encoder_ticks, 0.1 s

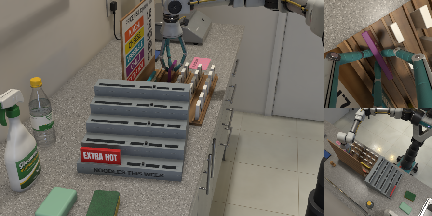R joints 88 67 -93 88 84 -87 -99, 575 -542 53, 0 -10 -100, -51 86 -8, 17, tips 0 -16 200, 11 7 200, -14 7 199. Torso joints 404. Base. Camera 227 921 728, 22 -84 -49, -97 -26 0
3053,2807,991,3046,2999,1061,921,17,0,-16,200,11,7,200,-14,7,199,404,0,0,2048

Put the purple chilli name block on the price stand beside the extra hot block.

3054,2807,991,3046,3000,1062,921,2,0,-14,199,4,3,197,-9,8,198,404,0,0,2048
